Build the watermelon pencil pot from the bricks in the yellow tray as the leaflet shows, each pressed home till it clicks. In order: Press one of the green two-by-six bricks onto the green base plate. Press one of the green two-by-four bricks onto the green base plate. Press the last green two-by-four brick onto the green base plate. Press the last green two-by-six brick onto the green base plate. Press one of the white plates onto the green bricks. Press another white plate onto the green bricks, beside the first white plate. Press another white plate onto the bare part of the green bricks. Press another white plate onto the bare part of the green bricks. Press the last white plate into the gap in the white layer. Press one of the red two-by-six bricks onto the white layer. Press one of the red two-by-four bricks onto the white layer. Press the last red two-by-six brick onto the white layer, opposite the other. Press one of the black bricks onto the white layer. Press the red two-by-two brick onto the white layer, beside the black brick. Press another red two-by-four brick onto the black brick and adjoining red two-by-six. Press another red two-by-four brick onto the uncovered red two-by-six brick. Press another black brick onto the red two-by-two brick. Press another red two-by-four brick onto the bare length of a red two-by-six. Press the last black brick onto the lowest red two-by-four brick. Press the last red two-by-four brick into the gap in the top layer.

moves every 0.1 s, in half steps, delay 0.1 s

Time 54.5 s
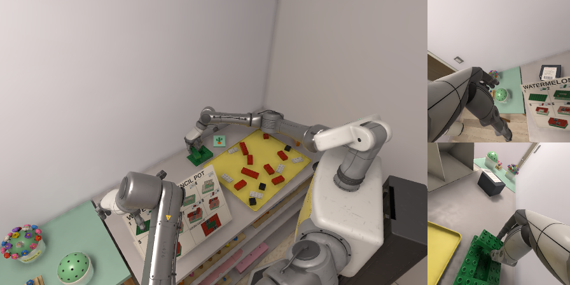C543 R469761512500600500416500446015t515529634i516570635m507548568r489547560e572700500 L435669351500600500591500459104t509510633i525388635m506387635r489387631e476662264

R499514497t500524493
Rt500524493
Rt500524492
Rt500524492
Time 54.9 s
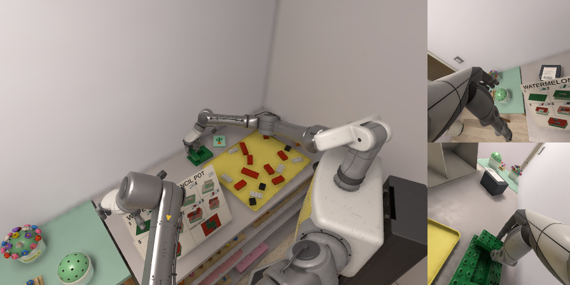C543 R468764512500600500417500444015t515528634i516570635m507548568r489547560e568701497 L436669351500600500591500459104t509510633i525388635m506387635r489387631e476662264

Rt500524492
Rt500524493i504476492
Rt499524493
Rt499524492
Rt499524492
Rt499524492
Rt499524492
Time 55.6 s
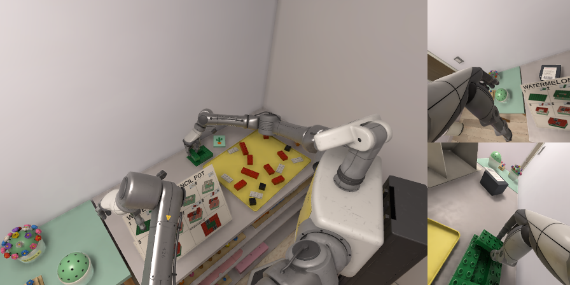C543 R468764512500600500417500444015t515529634i516570635m507548568r489547560e568701497 L436669351500600500591500459104t509510633i525388635m506387635r489387631e476662264

Rt499524492i504476491
Rt499524492
Rt499524492
Rt499524492
Rt499524492
R502498496499496502500t499524493
R502500490499490502500t499524493
R500500485499486502500t499524492
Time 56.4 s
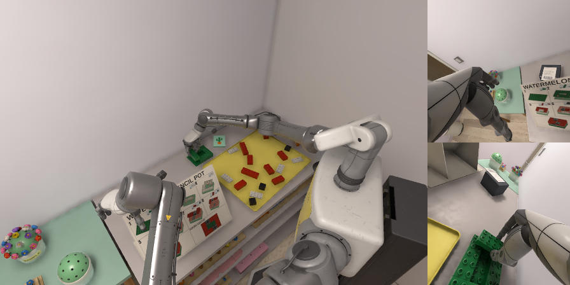C543 R468764512499600500418500442015t515528634i516570635m507548568r489547560e568701497 L436669351500600500591500459104t509510633i525388635m506387635r489387631e476662264

R499502482499484502500t499525492
R500502485500488500500t499525492
R503504493500494500500t499525493
R504508500t499525492
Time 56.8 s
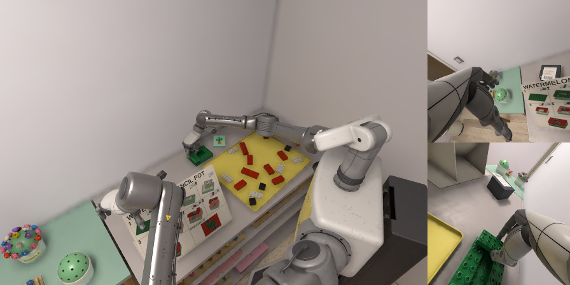C543 R468765509499600500424499435015t515528634i516570635m507548568r489547560e566702496 L436669351500600500591500459104t509510633i525388635m506387635r489387631e476662264

R504514500t499525492
R504516500t499525492
R504514500t498525492
R504510500t498525492
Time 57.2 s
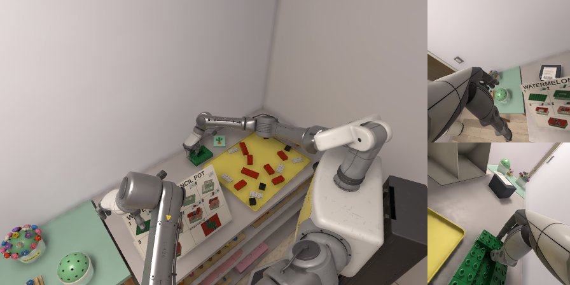C543 R468769509499600499424499434015t515528634i516570635m507548568r489547560e565703495 L436669351500600500591500459104t509510633i525388635m506387635r489387631e476662264

R504508500t498525492
Rt498525492
Rt498525492
Rt498525492
Rt498525492
Rt498525492
Rt498525492
Rt498525492
R503498499t498525492
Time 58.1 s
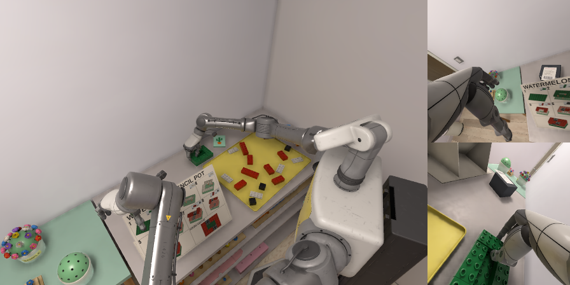C543 R468770509499600499424499434015t515528634i516570635m507548568r489547560e565703494 L436669351500600500591500459104t509510633i525388635m506387635r489387631e476662264

Rt498525492
R503502499t499530489i505471488
R503510499t499532488i505470487
R503516499t499532488
R503524497t499531489i495471488
R503528497t500531489
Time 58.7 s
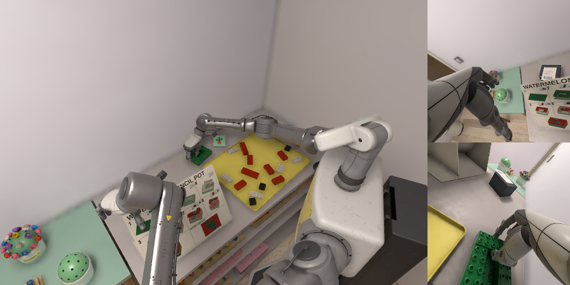C543 R468771509498600500424498435013t515529633i526569635m507548568r489547560e564704494 L436669351500600500591500459104t509510633i525388635m506387635r489387631e476662264

R505534498t503531489i496471487
R505536498t503531489
R503538499t503531489i498470487
Rt503532489
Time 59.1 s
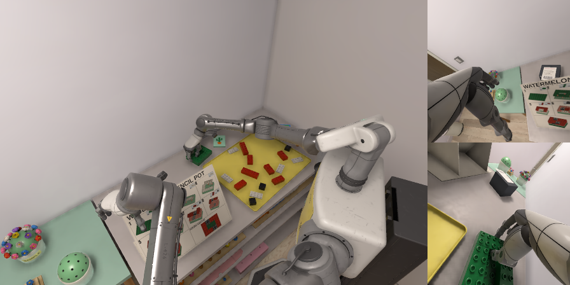C543 R468772509498600500425498434014t515528633i522569635m507549568r489547560e563704493 L436669350500600500591500459104t509510633i525388635m506387635r489387631e476662264

R504534502t503532489
Rt504532489
Rt503533489
Rt503533489
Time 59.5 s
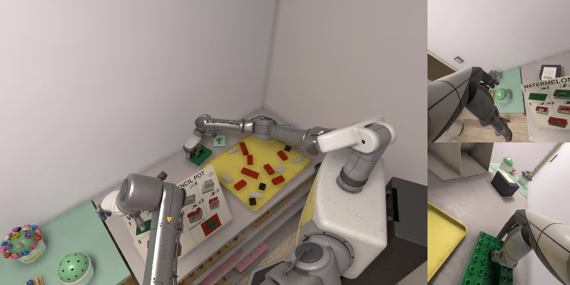C543 R468772509499600501425500433015t515527633i517568634m507548568r489547560e561704492 L436669350500600500591500459104t509510633i525388635m506387635r489387631e476662265

Rt503533489
Rt503533489
R505524504t501517496i502485495
R505506504t500501500i500499500
R505498504t500499500i500501500
R504498502
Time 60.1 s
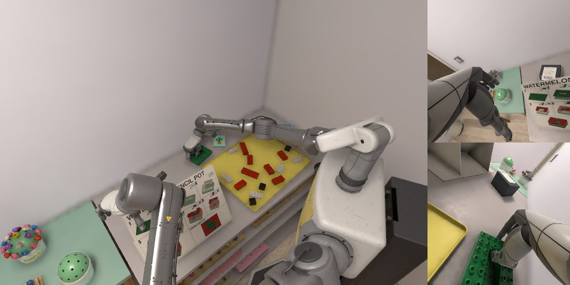C543 R468772509499600500426500433017t515526633i517569635m507549568r489547560e562704493 L435669350500600500591500459104t509510633i525388635m506387635r489387631e476662265

Rt500499500
Ri500500499
R505492498t499496500i500504500m500500501
R503484499t499495500i500508500m500499506r500498505
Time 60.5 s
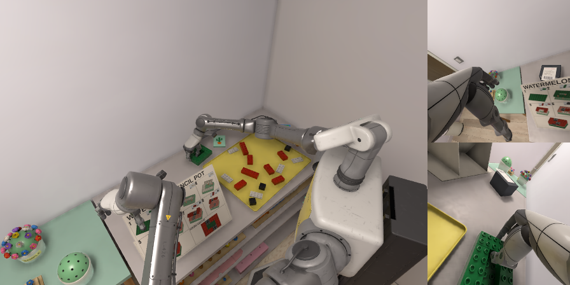C543 R468772509499600500425499434019t514525633i516571635m507549568r489547560e564704493 L436669351500600500591500459104t509510633i525388635m506387635r489387631e476662264

R503472499m500498508
R503458499t500500501i500504501m500499508r500499506
R503456499t500502501m500500506r500499506e501478512
R501466498
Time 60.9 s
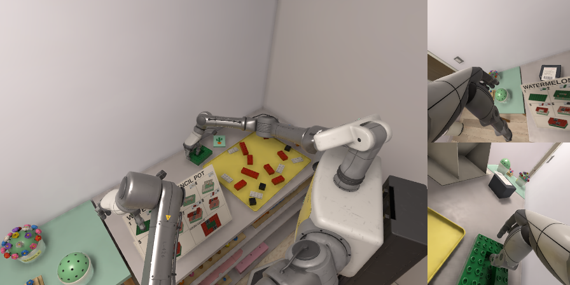C543 R468766509499600500424499435026t514520634i516579635m507547576r489545566e566702495 L436669351500600500591500459104t509510633i525388635m506387635r489387631e476662264

R503480499m500500502r500499503
Rr500499502
R503498499
hold
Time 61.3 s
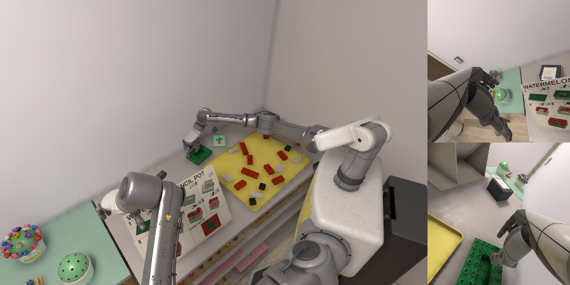C543 R468762509499600500424499434025t514522634i516579636m507547579r489543571e567700497 L436669351500600500591500459104t509510633i525388635m506387635r489387631e476662264

hold
Rt500499500i500502500
Rt498492501i499510501
Rt497481501i500520501
Rt496475500i500527499m499500501
Rt497478498
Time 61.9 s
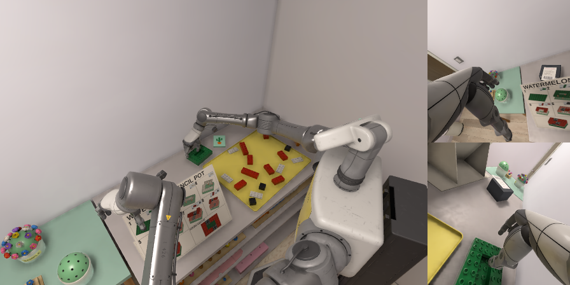C543 R468762509499600499424499434046t512509636i516595637m507547580r489543571e567700497 L436669351500600500591500459104t509510633i525388635m506387635r489387631e476662264

Rt498486497i500512497
Rt499493498i500505499
hold
hold
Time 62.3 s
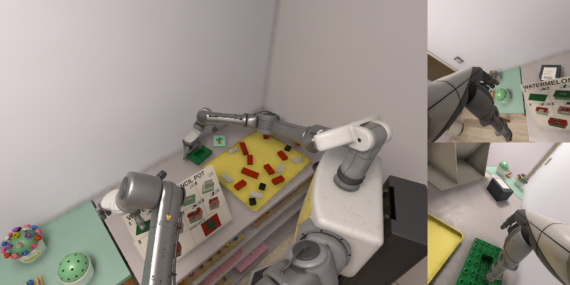C543 R468762509499600499424499434074t509490633i516612634m506547580r489543571e567700497 L436669351500600500591500459104t509510633i525388635m506387635r489387631e476662264

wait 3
R507486494t501504501i500494501
R514474489500498500500t501508501i500491501
R538474473500494500500t502510501i500489501
R562480455500488500500t502510500i500490500
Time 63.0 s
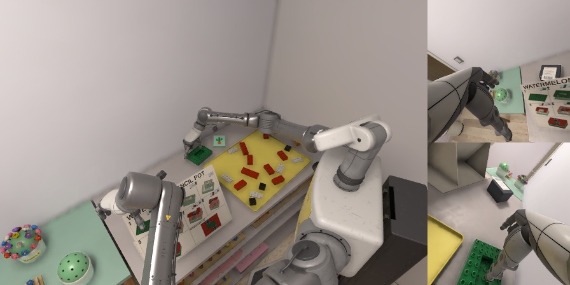C543 R470759508499600500425499434067t509494634i516606635m506547580r489543571e569699499 L435669351500600500591500459104t509510633i525388635m506387635r489387631e476662264

R581492446500484500500t502510499i500490498
R589502439498484499500t502510496i500490495
R590506435498484499500t502510493i500490492e577504519
R590506435498482499500t502510490i500490490
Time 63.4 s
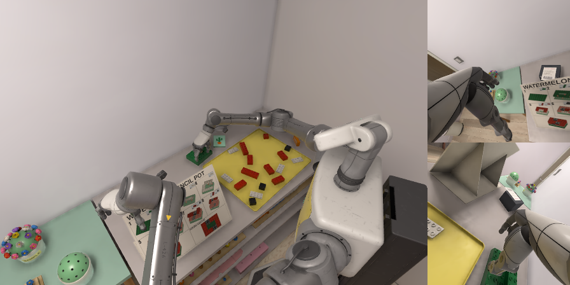C543 R485757497499600501432499427045t512508633i516592633m506547580r489543571e587702504 L436669351500600500591500459104t509510633i525388635m506387635r489387631e476662264

R590506435498482499500t502510492i500496495
R590506435497482497500t501504496i500496497
R590508435497482497500t500501498
R590508435498482499500
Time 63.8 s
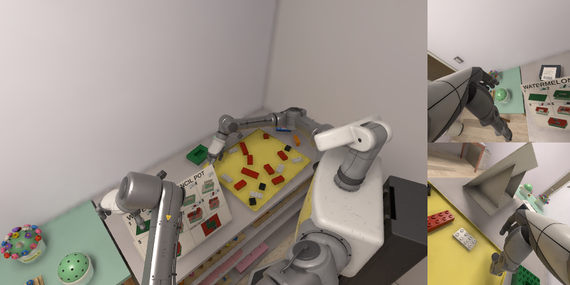C543 R505759483499600500442500418029t515520623i516583624m506547580r489543571e604701508 L436669351500600500591500459104t509510633i525388635m506387635r489387631e476662264

R590506435498482499500t500501500
R590506435499482497500
R590506435499484497500t500502501i501496499m501500499r500500499
R590506437498484499500t500501500i500499500m501500500r500501500
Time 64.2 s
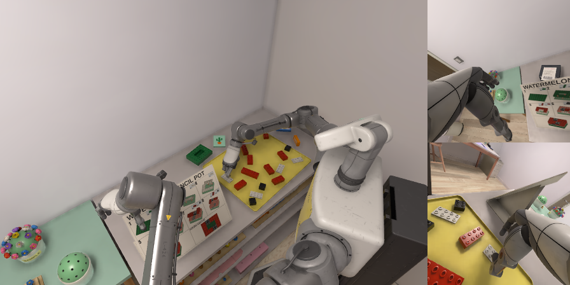C543 R524760469499600500453500411028t515519622i517581624m506547580r489543571e619699508 L436669351500600500591500459104t509510633i525388635m506387635r489387631e476662264

R590506437498482499500i500498500r500501500
R588508436498482499500t500501499i499502500r500500501
R581516442499484497500t500501500i500501500
R569524450499488497500
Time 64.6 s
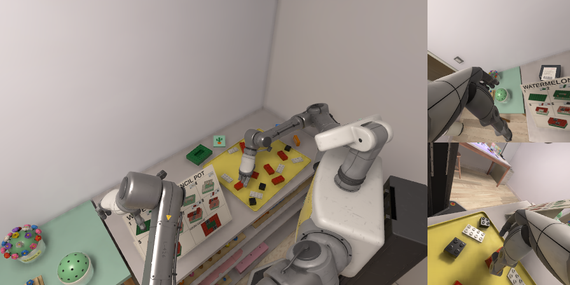C543 R543762456499600500465500406026t515520622i517579623m507547580r489544571e631695507 L436669351500600500591500459104t509510633i525388635m506387635r489387631e476662264

R543526467498492499500
R523524484
R509516495500498500500
hold
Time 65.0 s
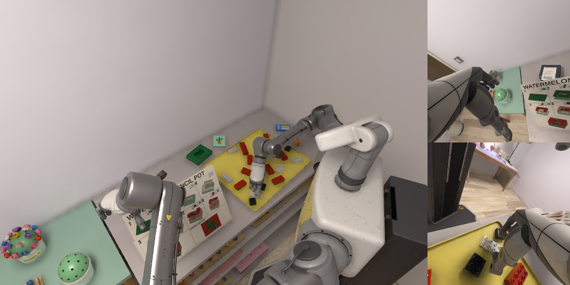C543 R554767448500600500471500404026t515521622i517580623m507547580r489544572e636697506 L436669351500600500591500459104t509510633i525388635m506387635r489387631e476662264

hold
hold
hold
R501506498
R500516496
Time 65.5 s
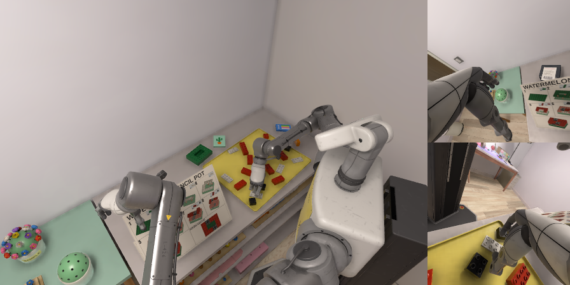C543 R554768448500600500472500404026t515521622i517580623m507547580r489544572e636697505 L436669351500600500591500459104t509510633i525388635m506387635r489387631e476662264

R501522494
R502526496t500502500i500498500
R503524499t501505500i501495500
R503518499
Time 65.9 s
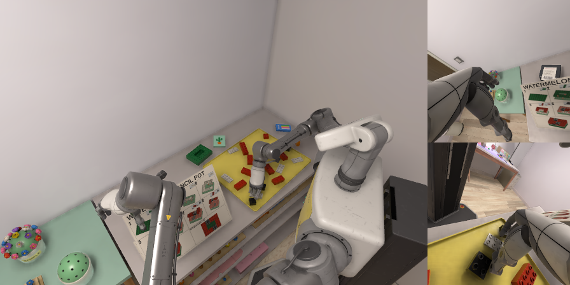C543 R553774448500600500472500404024t515523622i517579623m507547580r489544572e636701504 L436669351500600500591500459104t509510633i525388635m506387635r489387631e476662264

R503514497t501504500i501495500
Rt501504500i500496500
Rt501504500i500496500
Rt501504500i500501500
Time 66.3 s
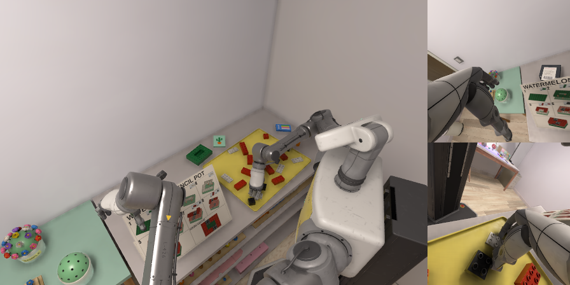C543 R553776447500600500472500404016t516528622i518573623m507547580r489544572e636703503 L436669351500600500591500459104t509510633i525388635m506387635r489387631e476662264

Rt501504500
R503498499t501504500
R503486499t501504500
R500472500t500501500i500498500r500500499
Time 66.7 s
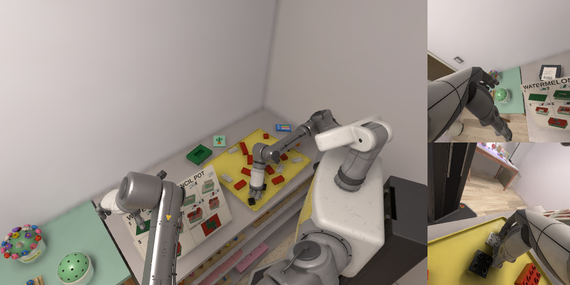C543 R554775447500600500472500404012t517533622i518574623m507547580r489544572e636702503 L436669351500600500591500459104t509510633i525388635m506387635r489387631e476662264

R494452504500506500500t500504499i500494499m500500498r500500498
R486438511500512500500t500508497i501490497m500500496r500500497
R473454521500522500500t500502500i500499500m499500500r500500501
R461478529500532500500t500502501i500499501
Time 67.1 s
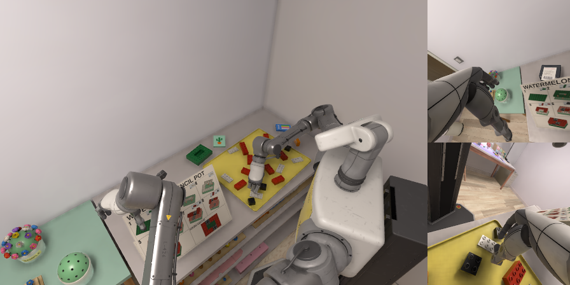C543 R551765449500600500465500406002t518539620i519567621m507547577r489544569e636696506 L436669351500600500591500459104t509510633i525388635m506387635r489387631e476662264

R456492535500536500500t500501502i500499502
R456498535500536500500t500503501
R457498533500538500500t500504500i500496500
R457498533501538503500t501505500i500495500
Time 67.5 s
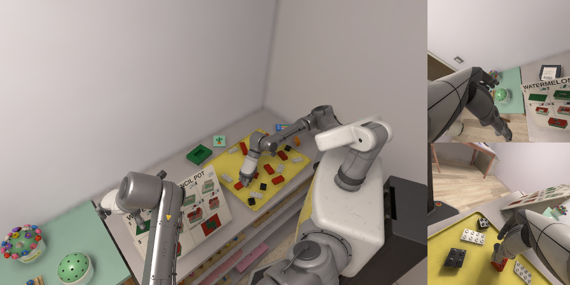C543 R541763457501600500441500419000t518540622i519567624m506547579r489544572e635697506 L436669351500600500591500459104t509510633i525388635m506387635r489387631e476662264

R457498533501536503500t501505500
R457498533502536501500i501495500
R455498532502536501500i500495500
R455498532502536501500t500501500i500495500
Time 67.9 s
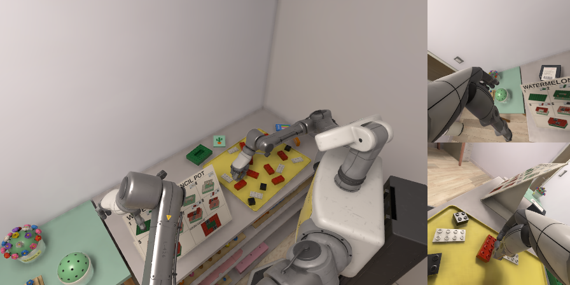C543 R531763465501600500421500438000t519546622i519562624m506546579r489544572e634702504 L436669351500600500591500459104t509510633i525388635m506387635r489387631e476662264

R457498533502536501500i500495500
R457498533501538503500t500503499i500497498r500500499
R457498533501538503500t501507497i502493496m500501499r500500497
R457498533502536501500t501504499i501496498m501500497r500500497
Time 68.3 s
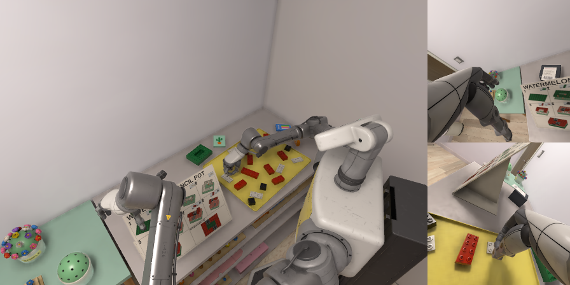C543 R521763472500600499407500463000t519546622i519559624m506547579r489544571e630710501 L436669351500600500591500459104t509510633i525388635m506387635r489387631e476662264

R457498533502536501500m500500496r500500497
R455498532502536501500r500500497
R455498532502536501500i500497498m500500497r500501497
R457498533502536501500t500502498
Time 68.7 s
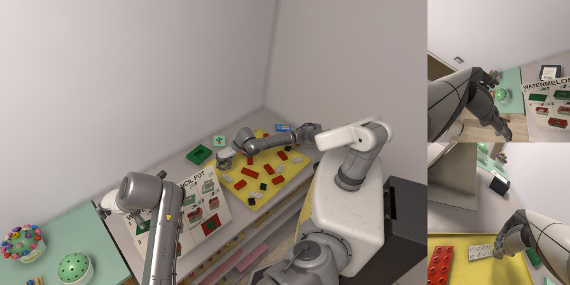C543 R511763480500600499401500489000t519546623i520559624m507547575r489544567e624718498 L436669351500600500591500459104t509510633i525388635m506387635r489387631e476662264

R457496533502538501500
R457496533503538499500
R455498532503536499500i501498499
R455498532502536501500
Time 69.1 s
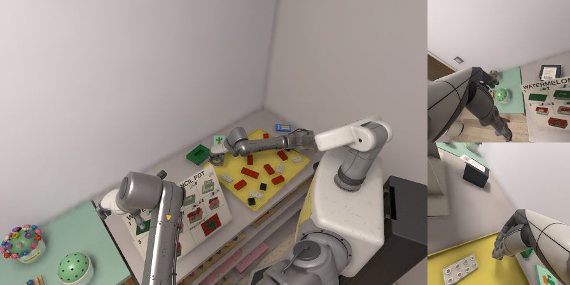C543 R501762488500600499402501518000t519546622i519558624m507547574r489545566e614725494 L436669351500600500591500459104t509510633i525388635m506387635r489387631e476662264

R457498533502536501500
R457496533502538501500
R457496533502538501500
R457498533503536499500
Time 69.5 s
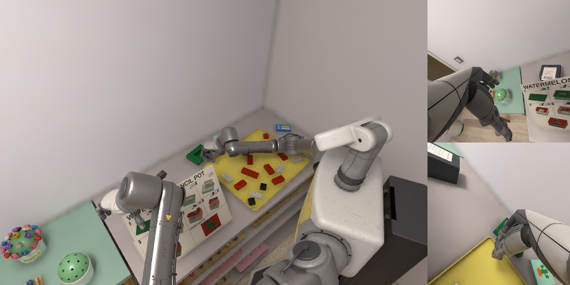C543 R491762495500600499410501544000t519546622i520559624m507547574r489545566e602729489 L436669351500600500591500459104t509510633i525388635m506387635r489387631e476662264

R457498533503536499500
R457500531502536501500
R458506530504534502500
R464514526504530500500
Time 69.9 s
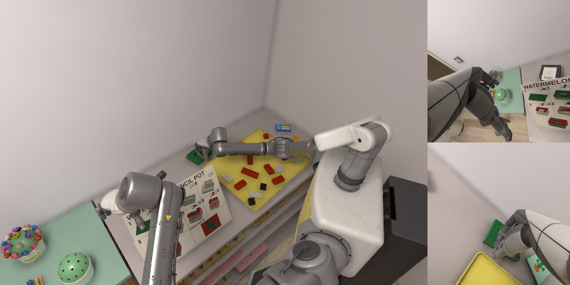C543 R481762503500600499426501567000t519546622i520559624m507547574r489545566e589731485 L436669351500600500591500459104t509510633i525388635m506387635r489387631e476662264

R479522517503518499500
R492524507502508501500
R499514502i500498499
hold
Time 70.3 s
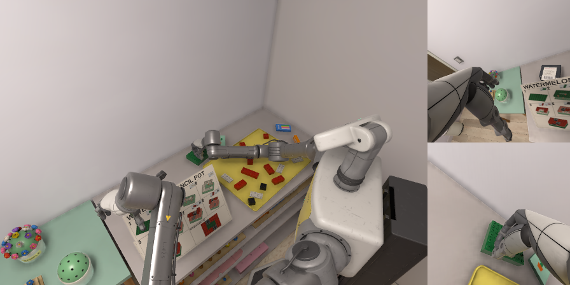C543 R476767506500600500435500576000t519546622i520559624m507547574r489545566e581732481 L435669351500600500591500459104t509510633i525388635m506387635r489387631e476662264

R503500499500500500500
hold
hold
hold
R503484497500498500500t500499500i500501499
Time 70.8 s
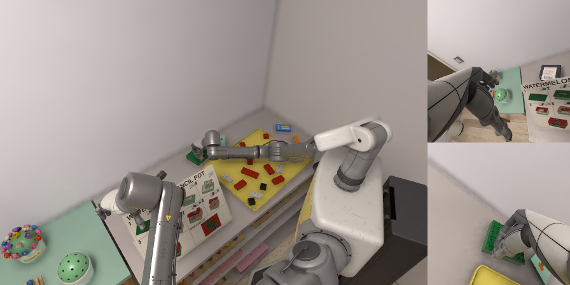C543 R476768506500600500435500576000t519546622i520559624m507547574r489545566e581732480 L436669351500600500591500459104t509510633i525388635m506387635r489387631e476662264

R509472495500494500500t498489501i499510500m500500502r500499502
R522472486500484500500t496479501i497519500m500500505r500499505
R535478476500474500500t496477500i497520500m500500505r500499505
R542488470500468500500m500500504
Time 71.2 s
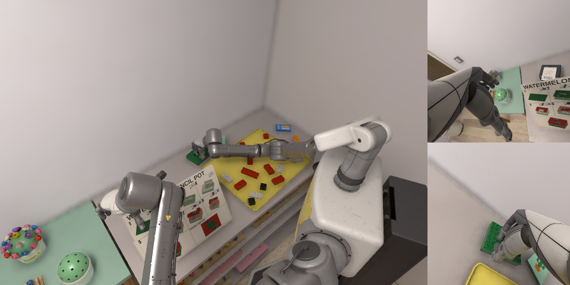C543 R478763504500600500430500572006t517536623i519569624m507547576r489544568e584732482 L435669351500600500591500459104t509510633i525388635m506387635r489387631e476662264

R545494468500464500500
R546498466498462499500t500498500i500501500
R546500466498462499500e557486525
R546502466498462499500i500499500
